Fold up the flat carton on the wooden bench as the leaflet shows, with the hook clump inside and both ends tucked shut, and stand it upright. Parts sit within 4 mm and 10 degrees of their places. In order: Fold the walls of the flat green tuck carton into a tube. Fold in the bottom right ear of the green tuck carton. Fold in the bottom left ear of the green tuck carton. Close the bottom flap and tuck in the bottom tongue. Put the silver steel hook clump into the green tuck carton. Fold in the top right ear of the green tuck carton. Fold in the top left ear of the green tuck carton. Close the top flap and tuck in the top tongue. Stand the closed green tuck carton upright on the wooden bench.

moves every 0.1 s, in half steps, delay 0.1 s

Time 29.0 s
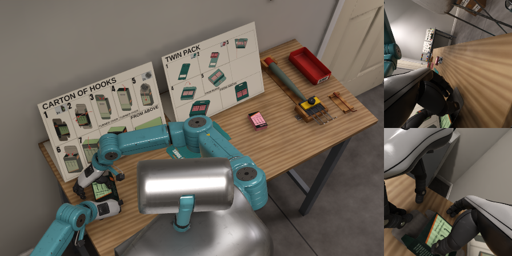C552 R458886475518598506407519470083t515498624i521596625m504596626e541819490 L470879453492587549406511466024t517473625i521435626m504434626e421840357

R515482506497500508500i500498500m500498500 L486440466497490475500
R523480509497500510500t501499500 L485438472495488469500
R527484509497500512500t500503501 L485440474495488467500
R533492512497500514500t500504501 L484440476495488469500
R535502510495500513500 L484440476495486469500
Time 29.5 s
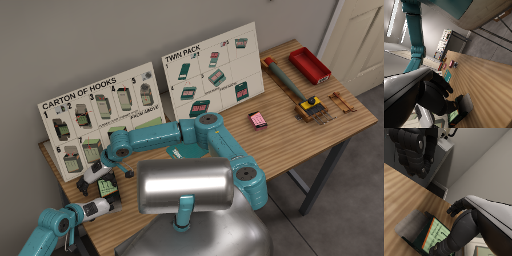C552 R463882476508600503405509469084t516496624i521594625m504595625e552817495 L466862444509588546416532456022t516472625i521435626m504435625e416834346

R528514499495500512500t499503500 L485440474495486467500
R515520490497500508500 L485442474495488467500
R507526487498500504500 L485442474495488469500
R505522490 L486448476495488471500
R505514494 L491468487498492482500
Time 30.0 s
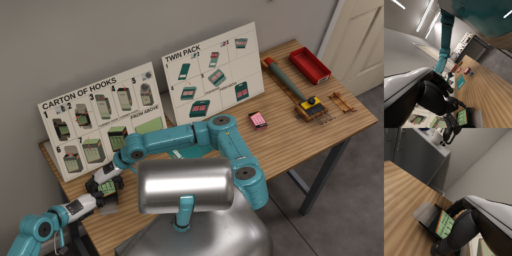C552 R468886475501600500405501469080t515500624i521594625m504595625e559821494 L463846437529585545434552445022t516472625i521435626m504435625e413828336

hold
hold
hold
hold
R494500497500502502500t500503500i500497500m500497500 Lt499495500i500504500m500504500
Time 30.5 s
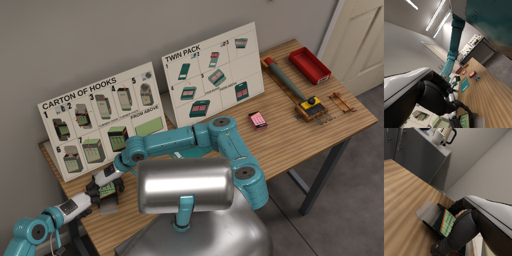C552 R468887475501600500405501469080t515500624i521594625m504595625e559821494 L462843437532583545439555443022t516472625i521435626m504435625e413828335

R493500493500504504500t500509500i500491500m500491500 L500500500t499493500i500506500m500505500
R495500493500504504500t500512500i500488500m500488500 Li500506500m500505500
Rt500511500i500488500m500488500 Lt500495498i500503499m500502499
Rt500511500i500488500m500488500 Lt500499500i500502500m500503500
Rt500505500i500498500m500499500 Li500501500m500502500
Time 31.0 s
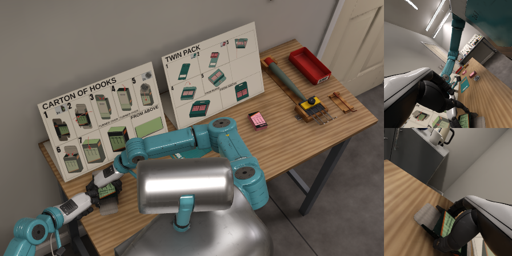C552 R467887474498600499404498472060t515508625i521583626m504583626e559822494 L463843436532583545438555443008t515464624i521441625m504440625e413828335

Rt501517499i500492500m500497499 Lt500501500
R500498500t502530496i500485498m500494498
R500480498494506499500t502532495i500482498m500491498
R500460498490512501500t502531494i500479497m501488498
R501458494483520504500
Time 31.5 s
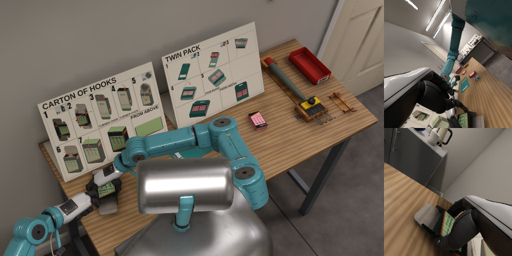C552 R467882473498600496403497476058t515511625i521584626m504584626e560821494 L462843437532583545438555443008t515465624i521442626m504442625e413828335

R501470492479524504500
R501478492477526504500m500487497
R501478492477526506500e522502500
R501478490477526506500e522502500
R501480490477526506500
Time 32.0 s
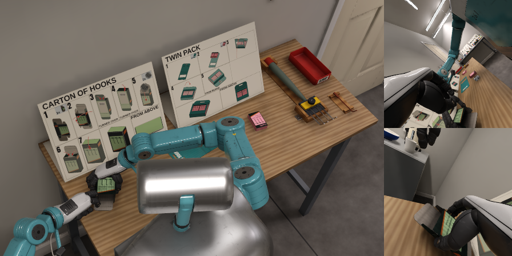C552 R467875470491597477400490501058t515511624i522583626m504584625e566822495 L462843436532583545438555443008t515465624i521442626m504442625e413828335

R501480490477526506500
R503480492477526506500
R503482492477526504500 L504504502500500498500
R501482490477526504500 L505510507498498496500
R501480490477526506500 L507512509499496494500
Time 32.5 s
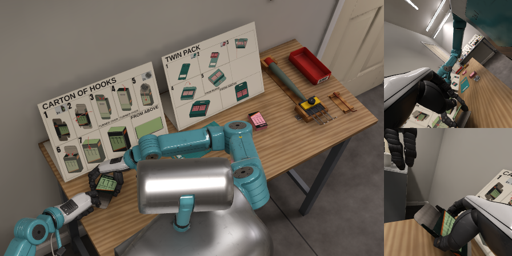C552 R467870467479590461404489527058t515511624i522583626m504584625e572825493 L463844437533583545440555443008t515465624i521442626m504442625e414829335

R503480490479526506500 L507512507499496494500
R503482488479526506500 L507512507499498494500
R501482488477528506500 L505510507501498494500
R501480490477528506500 L505510509501498494500
R503480490477526504500 L507510509499498494500
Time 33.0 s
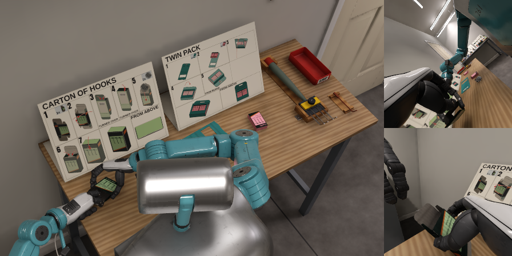C552 R467864464463579451415493552058t515511624i522583626m504584625e577831489 L465847439537581546444559441008t515465624i521442626m504442625e416832336

R503482488477526504500 L507512507499496494500
R501484488479524506500 L505512507499496494500
R501490492487514505500
R500496498 L502502500500500498500
L502500500
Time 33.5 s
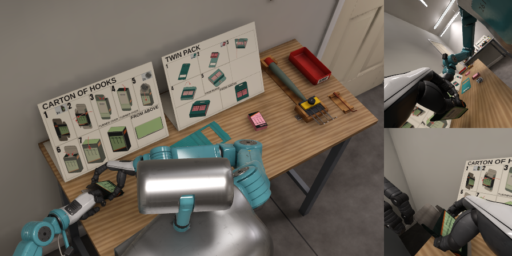C552 R467860462452570447425498566058t515511624i522583626m504584625e580836485 L466849440539580546448560439008t515465624i521442626m504442625e417834337

hold
L502502502
L510520515498496498500
L517534530498492496500
L505528533
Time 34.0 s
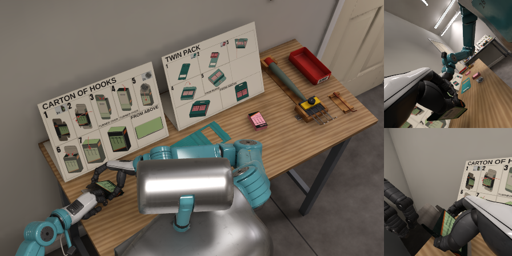C552 R467860462453571447425498566058t515511624i522583626m504584625e580836485 L468853444540579546451561438008t515465624i521442626m504442625e419837339

L485512529
L473506527
L471506527
L479508526
L489510523
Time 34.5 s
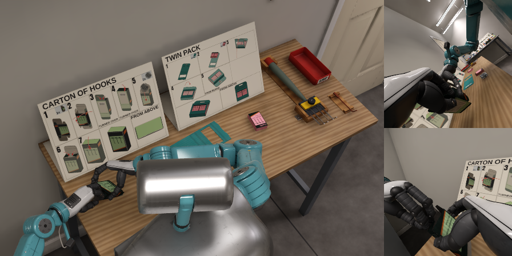C552 R467860462453571447425498566058t515511624i522583626m504584625e580836485 L463856451540579546451561437008t515465624i521442626m504442625e420839345

R500500498498502500500t503530494i499479496m500488498 L496510518
L497508510
R500500500500500500500 L486492500
L471478493
L456474499
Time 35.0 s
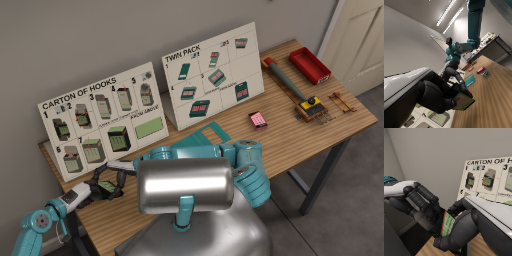C552 R467860462452570447425499566058t516511624i521583625m504584625e580836485 L459855453539579547451561437008t515465624i521442626m504442625e419839347

L448478513
L449488527
L458502536
L483514530
L508520519e504502517
